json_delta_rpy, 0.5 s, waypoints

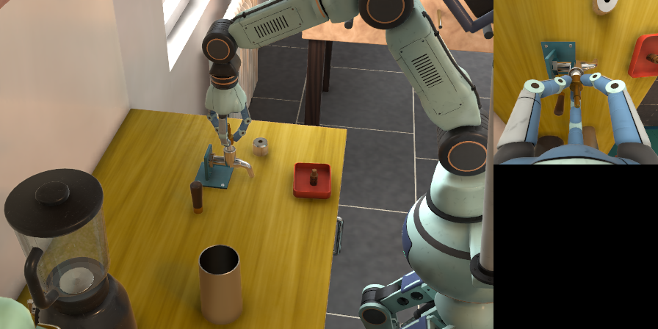R 494 16 1025, -2 0 -100, -88 47 2, 14, tips 0 -15 145, 15 8 146, -12 6 146. Base. Camera 170 1170 1906, 18 -76 -63, -97 -22 -1

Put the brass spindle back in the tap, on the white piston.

{"arm": {"position": {"x": 0.6, "y": 0.7, "z": -10.2}, "rotation": {"roll": 0.1, "pitch": 0.1, "yaw": 0.0}, "grip": 0.00, "thumb": {"thumb_x": 0.0, "thumb_y": 11.4, "thumb_z": -5.5}, "index": {"index_x": -19.7, "index_y": -10.3, "index_z": -11.7}, "middle": {"middle_x": 18.8, "middle_y": -8.4, "middle_z": -11.0}}, "base": {"forward": -0.2, "left": 0.0, "turn_left": 0.0}}
